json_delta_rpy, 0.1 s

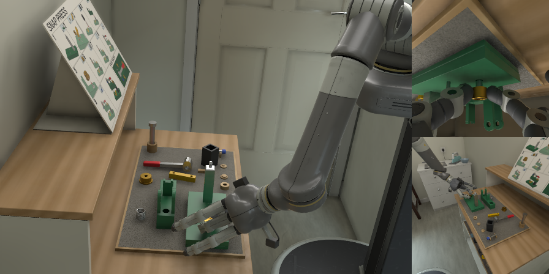R 485 496 820, 66 -32 -68, 49 87 7, 16, tips 0 -22 175, 30 94 176, 0 17 178, -30 95 176. Camera 389 1464 1546, 11 -88 -46, -98 -17 7

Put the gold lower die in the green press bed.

{"arm": {"position": {"x": -0.1, "y": 0.1, "z": -1.9}, "grip": 0.01}}
